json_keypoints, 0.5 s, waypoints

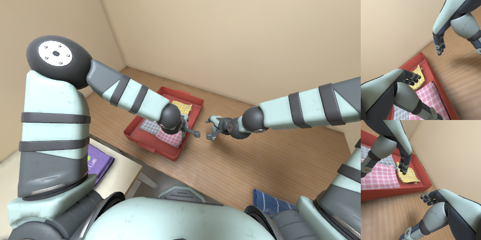R 429 -106 138, -2 11 -99, 98 19 0, 81, tips 12 -11 103, 18 88 105, 4 90 105, -10 90 102. L 428 15 138, -2 -12 -99, -99 11 1, 81, tips 12 11 103, 18 -89 104, 3 -89 105, -10 -90 102. Base. Head 5 55. Camera 130 13 637, 57 5 -82, 9 -100 0
{"right": {"points": [431.2, -119.1, 257.6, 379.4, -115.4, 138.3, 478.1, -96.1, 138.5], "thumb": [12.3, -10.6, 103.2], "index": [18.0, 88.1, 104.6], "middle": [3.5, 89.6, 105.2], "ring": [-10.3, 90.0, 102.2]}, "left": {"points": [430.5, 29.4, 256.7, 378.1, 20.0, 137.9, 478.1, 9.2, 137.3], "thumb": [12.5, 10.7, 103.2], "index": [17.6, -89.2, 104.2], "middle": [3.3, -89.2, 105.0], "ring": [-10.4, -89.8, 101.9]}, "base": [0.0, 0.0, 0.000], "head": [0.088, 0.960]}

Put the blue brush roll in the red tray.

{"right": {"points": [429.9, -123.0, 257.2, 378.1, -118.5, 137.9, 476.8, -99.5, 138.1], "thumb": [12.3, -9.9, 103.5], "index": [17.9, 88.7, 104.6], "middle": [3.4, 89.3, 105.1], "ring": [-10.4, 89.5, 102.0]}, "left": {"points": [428.8, 24.8, 257.5, 376.7, 16.1, 138.6, 476.7, 5.2, 138.1], "thumb": [12.5, 10.2, 103.4], "index": [17.7, -88.8, 104.5], "middle": [3.2, -89.4, 105.0], "ring": [-10.2, -89.8, 102.3]}, "base": [-76.6, -96.3, -0.131]}
